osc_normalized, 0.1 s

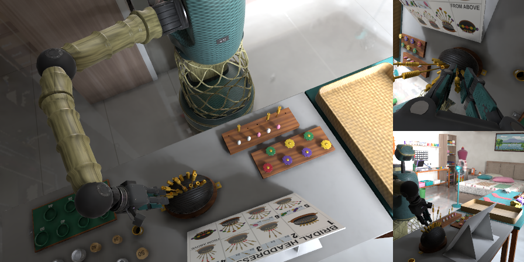R 814 -474 200, 0 47 -88, -1 -88 -47, 20. Base. Camera 1040 -317 1001, -44 4 -90, 35 93 -13

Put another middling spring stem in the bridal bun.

[0.000, -0.032, 0.059, 0.000, 0.000, 0.000, 0.64, 0.000, 0.000, 0.000]
